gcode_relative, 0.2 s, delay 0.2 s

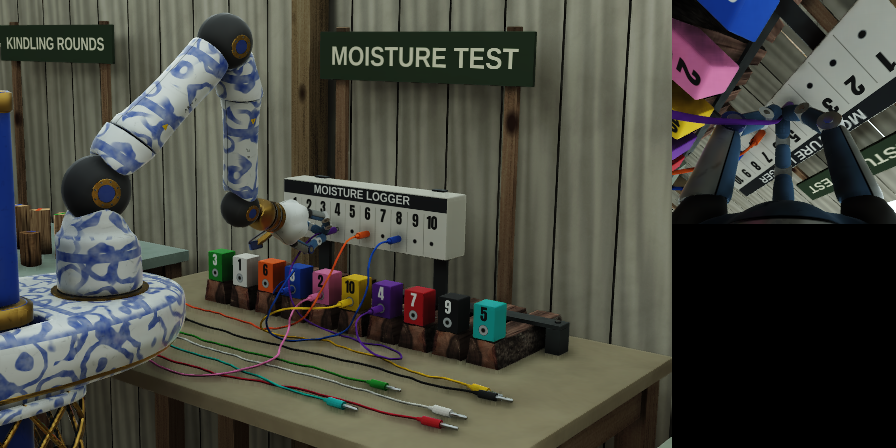R 611 -5 978, 95 2 -31, 30 19 93, 2, tips 0 -12 146, 8 2 144, -7 2 144. Base. Camera -920 -1345 1364, 75 64 -18, 65 -76 1

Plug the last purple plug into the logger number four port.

G91 G1 X3.1 Y0.1 Z-0.3 A0.0 B0.0 C0.0 S0.0
M100 (thumb) 0.0 2.6 -1.9
M100 (index) -2.0 -1.3 -1.7
M100 (middle) 1.9 -1.1 -1.5
